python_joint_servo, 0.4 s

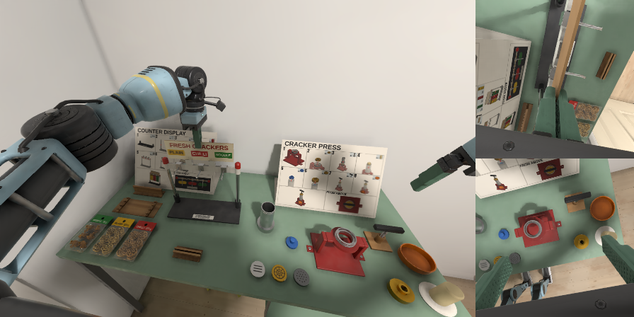R joints 94 66 -51 116 -93 108 -135, 431 -364 394, 30 -1 -95, 0 -100 1, 110. L joints 111 20 -89 46 -85 102 -61, 612 236 325, -8 0 -100, -100 -6 8, 2. Torso joints 496. Base. Camera 128 14 637, 80 13 -59, 17 -99 0
right.servo_j([1.649, 1.160, -0.889, 2.016, -1.629, 1.888, -2.355])
right.gripper.move(0.110)
left.servo_j([1.942, 0.357, -1.557, 0.795, -1.482, 1.785, -1.066])
left.gripper.move(0.002)
torso.move(0.496)
base.move(0.000, 0.000, 0.000)

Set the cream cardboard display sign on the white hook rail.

left.servo_j([1.917, 0.369, -1.561, 0.822, -1.488, 1.759, -1.053])
left.gripper.move(0.000)
